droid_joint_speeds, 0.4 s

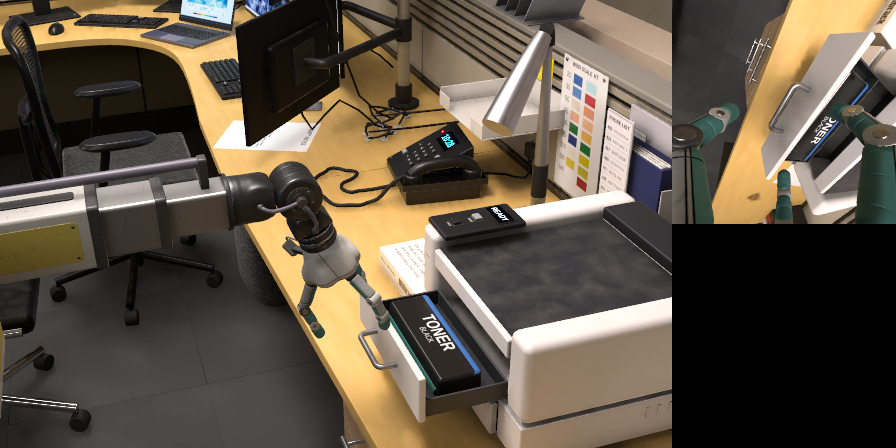R joints 90 70 67 0 -70 1, 52 -661 215, 0 -34 -94, -2 -94 34, 111, tips 0 -64 147, 55 32 147, -55 32 146. Torso joints 706. Camera -1096 -325 1019, 85 -23 -47, -28 -96 -4

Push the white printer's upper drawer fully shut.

[0.00, 0.000, 0.000, 0.00, 0.00, 0.00, 0.22, 0.000, 0.000, 0.000, 0.000, 0.000, 0.000, 0.000, 0.000, 0.000, -0.051]
